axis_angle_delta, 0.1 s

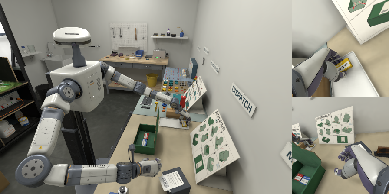R 541 -246 134, -1 79 -62, 100 1 0, 36, tips 15 21 124, 21 73 125, 4 72 125, -13 73 122, -27 75 109. L 765 269 19, 0 0 -100, -100 -4 0, 35, tips 15 -21 125, 21 -72 126, 4 -71 126, -13 -73 122, -27 -76 110. Base. Camera 592 -765 812, -15 87 -47, 98 17 1

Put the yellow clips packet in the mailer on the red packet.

right position: 0.0 0.0 0.0; gripper: 3.7; thumb: 0.0 0.0 0.0; index: 0.0 0.0 0.0; middle: 0.0 0.1 -0.1; ring: 0.0 -0.1 0.0; little: 0.0 0.0 0.0
left position: -0.1 0.0 -0.2; rotation: -0.11 0.95 0.30 0.3; gripper: 1.8; thumb: 0.0 -0.5 0.0; index: 0.0 0.7 0.0; middle: 0.0 0.6 0.0; ring: 0.0 0.6 0.0; little: 0.0 0.3 0.0
base: 0.0 0.0 0.0
